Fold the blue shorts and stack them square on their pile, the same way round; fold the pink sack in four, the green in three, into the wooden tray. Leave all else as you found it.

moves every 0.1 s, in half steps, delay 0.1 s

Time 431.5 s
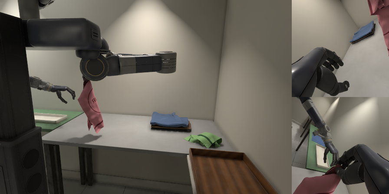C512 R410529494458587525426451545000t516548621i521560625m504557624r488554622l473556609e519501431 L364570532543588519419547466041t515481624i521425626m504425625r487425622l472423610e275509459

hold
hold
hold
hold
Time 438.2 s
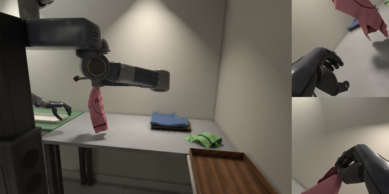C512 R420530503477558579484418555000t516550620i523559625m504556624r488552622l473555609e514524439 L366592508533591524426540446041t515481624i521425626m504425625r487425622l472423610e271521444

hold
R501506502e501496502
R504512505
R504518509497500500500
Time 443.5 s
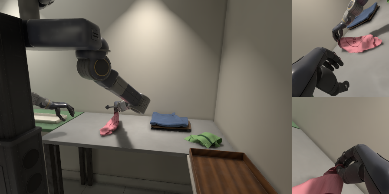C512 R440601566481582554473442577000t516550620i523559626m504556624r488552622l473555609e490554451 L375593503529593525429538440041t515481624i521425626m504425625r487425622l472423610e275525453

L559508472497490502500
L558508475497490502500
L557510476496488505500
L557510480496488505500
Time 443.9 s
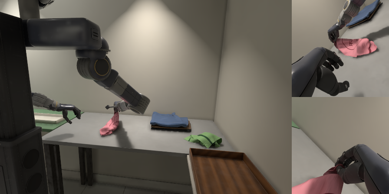C512 R440601566481582554473442577000t516550620i523559626m504556624r488552622l473555609e490554451 L388595497524594524434534433041t515481624i521425626m504425625r487425622l472423610e284535464

L558510485498490504500e561556542
L557512486498490504500e566556536
L556512489497490502500t500499500i500501499r500501500l500501500e569556526
L557516490497490502500m500501500e570556518
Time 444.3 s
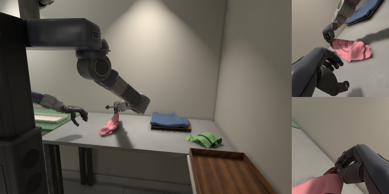C512 R440601566481582554473442577000t516550620i523559626m504556624r488552622l473555609e490554451 L400597494519595523439530427041t515481624i521425626m504425625r487425622l472423610e298547472

L559518492495490504500i500501500
L557520493495490504500
L555524494497490502500i500499500
L555526497497490502500i500501500
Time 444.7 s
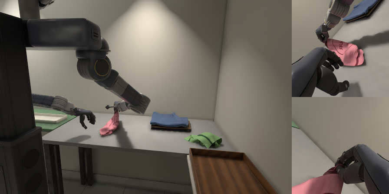C512 R440601566481582554473442577000t516550620i523559626m504556624r488552622l473555609e490554451 L413602493515597521444526422039t515480624i521426625m504426625r487426622l472424610e314559473

L554526500497490502500e570534498
L549524499497492502500
R499498498 L540520500497494502500
L528516502498494501500t500499500m500501500
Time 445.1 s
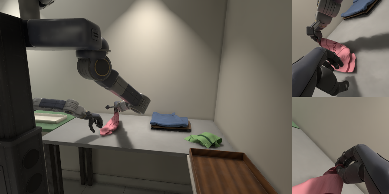C512 R440601566481582554473442577000t516550620i523559626m504556624r488552622l473555609e490554451 L424608493511598519449522417039t515480624i521427625m504426625r487426622l472424610e327565472

L518512501498496501500
L510504500
hold
hold
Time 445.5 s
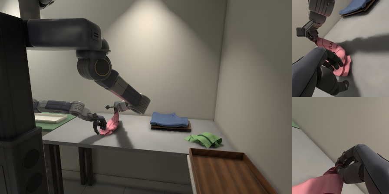C512 R440601566481582554473442577000t516550620i523559626m504556624r488552622l473555609e490554451 L428610494510598518450520416038t515480624i521427625m504427625r487426622l472424610e331566472

hold
L499502498
L499506498
L498508501
L500510503
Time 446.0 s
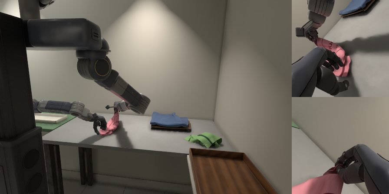C512 R440601566481582554473442577000t516550620i523559626m504556624r488552622l473555609e490554451 L428611494510598518450521416038t515480624i521427625m504427625r487426622l472424610e331566472

L501514504500500497500
L502516506
L501514509
L503514508
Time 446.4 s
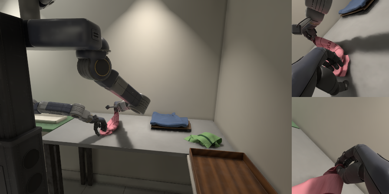C512 R440601566481582554473442577000t516550620i523559626m504556624r488552622l473555609e490554451 L428614495511598518450521416038t515480624i521427625m504427625r487426622l472424610e331567471

L503512508
L504510509
L504508509e507494510
L503506508
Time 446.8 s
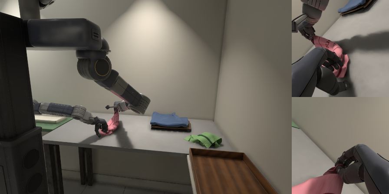C512 R440601566481582554473442577000t516550620i523559626m504556624r488552622l473555609e490554451 L430617498511598518450521416038t515480624i521427625m504427625r487426622l472424610e332567472

L504504505
L502504503
hold
hold
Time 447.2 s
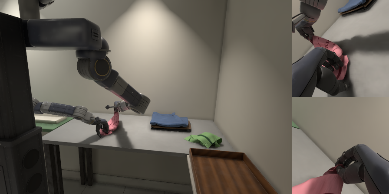C512 R440601566481582554473442577000t516550620i523559626m504556624r488552622l473555609e490554451 L430617499511598518450521416038t515480624i521427625m504427625r487426622l472424610e332566473

L498504501
hold
Lt500497500i500502500m500502500r500503500l500503500
Lt500494500i500503500m500501500
Lt501486498i500507499m500503500
Lt502479495i500511498m500505499
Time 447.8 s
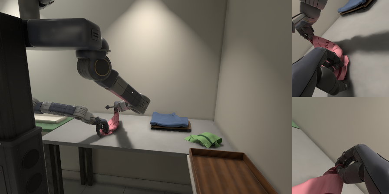C512 R440601566481582554473442577000t516550620i523559626m504556624r488552622l473555609e490554451 L430618499511598518450521416029t515474624i521431625m504429625r487429622l472427610e332566473

Lt500504500i500498500m500501500
Lt499511502
Lm500498501
hold
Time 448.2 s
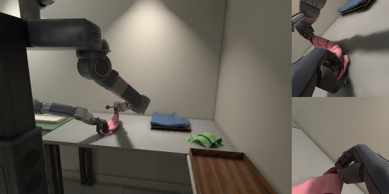C512 R440601566481582554473442577000t516550620i523559626m504556624r488552622l473555609e490554451 L430618499511598518450521416028t516473623i521430625m504430625r487429622l472427610e332566472

Lt499502501i500502500m500502500r500502500l500502500
Lt500498500i500502500m500501500r500505500l500506500
Lt500491498i500505499m500503499r500502500l500502500
Lt501486497i500507499m500504499r500504500l500504500
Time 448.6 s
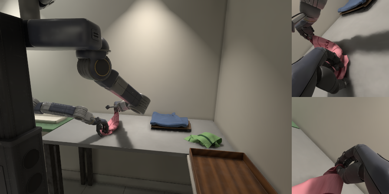C512 R440601566481582554473442577000t516550620i523559626m504556624r488552622l473555609e490554451 L430618499511598518450521416025t515471623i521432625m504431625r487432622l472431610e332566472

Lt501487497i500506499m500504499r500503500
Lt501487496i500507498m500505499r500504500l500504500
Lt499506502i500498501m500499501r500503500l500503499
Lt500500501i500502500m500501500r500503500l501503499
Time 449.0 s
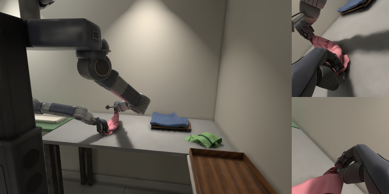C512 R440601566481582554473442577000t516550620i523559626m504556624r488552622l473555609e490554451 L430618499511598518450521416005t516458620i521439623m504436624r487436622l472435609e332566472

Lt501490497i500507499m500504499r500503500l500503500
Lt503478491i499513496m500508498
Lt502479490i499512496m500508498r500503500l500503500
Li499513495m500506498r500503500l500503500
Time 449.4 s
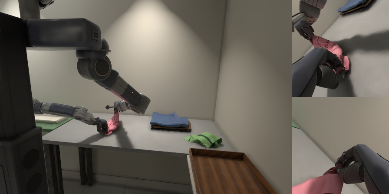C512 R440601566481582554473442577000t516550620i523559626m504556624r488552622l473555609e490554451 L430618499511598518450521416000t516454620i520441624m504442623r487439622l472438609e332566472

Lt503480489i500515494m500505498r500503500l500503500
Lt504479488i500517494m500505498r500503500l500503500
Lt504478488
Li498517493m500505498
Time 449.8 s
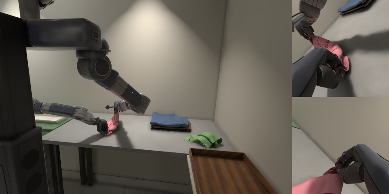C512 R440601566481582554473442577000t516550620i523559626m504556624r488552622l473555609e490554451 L430618499511598518450521416000t515451619i522442624m504443623r487443622l472442609e332566472

Lt504479488i498517493m501506498r500502500l500501500
Lt504479488i498518493m501507498l500501500
hold
Lt505478488r500501500l501501500
Li500519492m500508497r500501500l501502500
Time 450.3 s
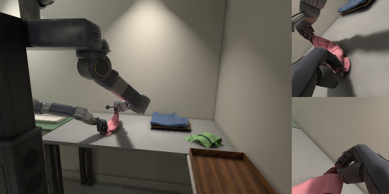C512 R440601566481582554473442577000t516550620i523559626m504556624r488552622l473555609e490554451 L430618499511598518450521416000t513452619i520442625m504443624r487445622l472443609e332566472

Lt506477487
Lr500501500l500501500
Lr500501500l500501500
Lm501509496r500501500
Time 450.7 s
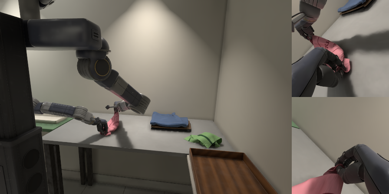C512 R440601566481582554473442577000t516550620i523559626m504556624r488552622l473555609e490554451 L430618499511598518450521416000t514449619i523444624m504443624r487447622l473445609e332566472

hold
L499498498
R500492497 L499492498502502499500
R503488498 L499482498503506498500
R506480498 L499472498506508498500
R508474497 L498466497508508497500
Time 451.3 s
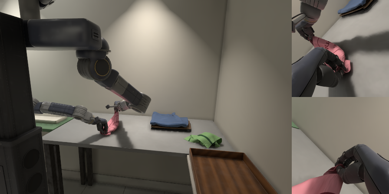C512 R441599566481582554473442577000t516550620i523559626m504556624r488552622l473555609e492551452 L430615499513597519448523418000t514449619i523445624m504443624r487447622l473445609e331565473

R512470496502502499500 L498456497508510494500
R514466495503502500500 L498448497508510494500e482482516
R516462495501502502500 L498446497508510494500e484478519
R519460496501502502500 L499446498508510494500
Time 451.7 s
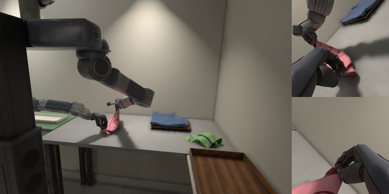C512 R444593566481581556474441577000t516550620i523559626m504556624r488552622l473555609e498543453 L430605499518595524443530423000t514449619i523445624m504443624r487447622l473445609e327562476

R518462494503502500500 L500446497508512494500
R518462494e521460502 L499444498508510494500
R518460497503502500500 L499444498508510494500t505479488
R520460497503504500500 L499446498508510494500
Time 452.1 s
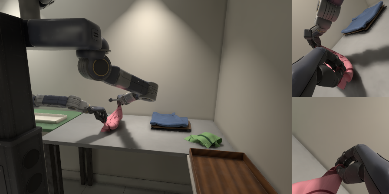C512 R448584565482580557476440576000t516550620i523559626m504556624r488552622l473555609e503535452 L431593499524593528439537430000t514449619i523445624m504443624r487447622l473445609e323558478

R519460496503504500500 L499446498505510494500e489478515
R519458496503502500500 L500446497505508494500t505479488i497517493m501510496r500501500e490476520
R522458496503502500500 L500446500508508494500
R522460496504502499500 L502446499508508494500t505479488l500501500
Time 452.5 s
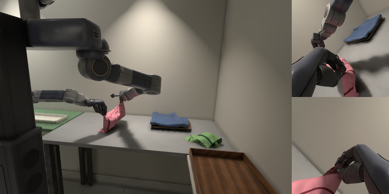C512 R453576565483579559478438576000t516550620i523559626m504556624r488552622l473555609e507527451 L431582499530590531436543436000t514449619i525447624m504442625r487447622l473445609e321554482

R522458496506504501500 L502446499505508494500t505478487m501512495r500501500
R522458496 L500444500505508494500l500502500
R525458497504504502500 L499444498505508494500r500501500l500501500e493470518
R525458497506504501500 L502446499504506495500e494470519
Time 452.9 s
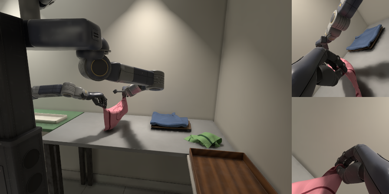C512 R458567565484577562480436574000t516550620i523559626m504556624r488552622l473555609e510522448 L432570499536587533434549442000t514446619i526449624m504441626r487448622l473447609e319549485

R520462497 L502454499504506495500e498476514
R518468497503502500500 L502462499502504496500e495482511
R513476498503502500500 L500470500502502496500e499486508
R509482499503502500500 L499478498500502497500
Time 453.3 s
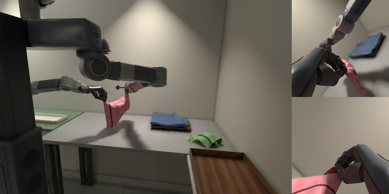C512 R463560565484575564482434573000t516550620i523559626m504556624r488552622l473555609e512519446 L433560499540585533434552446000t513446618i525450623m504441626r487449622l473447609e319544487

R503490498
hold
hold
L499498498
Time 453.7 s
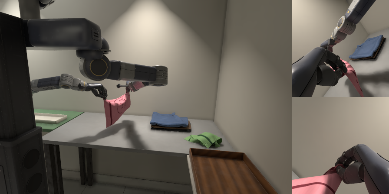C512 R464558565485574565483433572000t516550620i523559626m504556624r488552622l473555609e512518446 L433558499541585533434553446000t513446618i525450623m504441626r487449622l473447609e319544488

hold
hold
hold
R496498498
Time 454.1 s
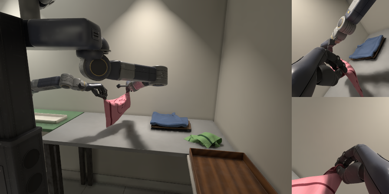C512 R464558565485574565483433572000t516550620i523559626m504556624r488552622l473555609e512518446 L433558499541585533434553446000t513446618i525450623m504441626r487449622l473447609e319544488

hold
hold
hold
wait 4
R498506497 L496506498502500499500
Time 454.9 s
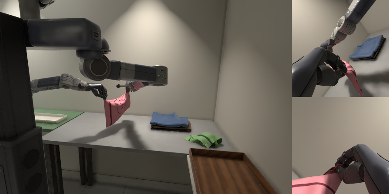C512 R464558565485574565483433572000t516550620i523559626m504556624r488552622l473555609e512518446 L433558499541585533434553446000t513446618i525450623m504441626r487449622l473447609e319544488

R496514498 L496516498
R494520499 L493524500
R490524500 L491530501
R486526501 L485530503
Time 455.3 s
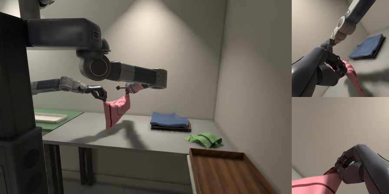C512 R463563565484574565483433572000t516550620i523559626m504556624r488552622l473555609e511523446 L432563500541585534434553447000t513446618i525450623m504441626r487449622l473447609e317547485

R480524500e488518514 L478528504
R473520500 L468524506498500501500
R465514503497500500500 L460518507e459488485
R459512505 L454514509498500504500
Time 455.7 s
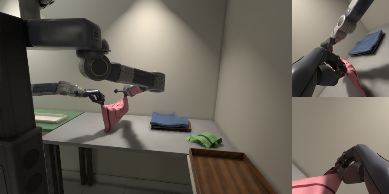C512 R458568566484575564483434573000t516550620i523559626m504556624r488552622l473555609e509525449 L426569501541585533434552446000t513446618i525450623m504441626r487449622l473447609e309548480

R455510506496500498500 L450512509496500505500
R455512506 L451512508
R458510506497502500500 L453514507498500504500
R462516503497502500500 L458518506498500504500
